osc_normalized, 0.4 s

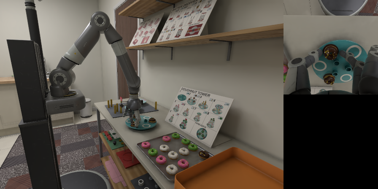R 459 -132 815, 0 1 -100, 3 100 0, 54, tips 0 -40 176, 30 122 160, 0 38 178, -30 121 160. Base. Camera 52 -991 1246, 46 85 -24, 88 -48 0

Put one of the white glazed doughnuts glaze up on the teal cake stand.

[0.000, 0.000, 0.026, 0.000, 0.000, 0.000, 0.25, 0.000, 0.000, 0.000, 0.000, 0.000, 0.000, 0.000, 0.000, 0.000, 0.000, 0.007, -0.003, 0.000, 0.000, 0.000]
